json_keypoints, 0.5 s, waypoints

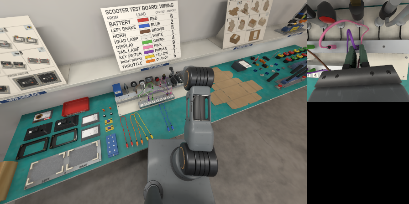R 684 25 899, 51 27 -82, 48 -88 1, 12. Base. Head 0 55. Camera 12 166 1559, 57 0 -82, 0 -100 0
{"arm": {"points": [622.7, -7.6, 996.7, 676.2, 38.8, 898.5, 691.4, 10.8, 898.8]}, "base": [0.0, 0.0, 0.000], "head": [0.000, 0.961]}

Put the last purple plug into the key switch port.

{"arm": {"points": [623.6, -7.5, 988.1, 680.0, 33.6, 890.0, 689.6, 16.0, 890.1]}, "head": [-0.002, 0.959]}
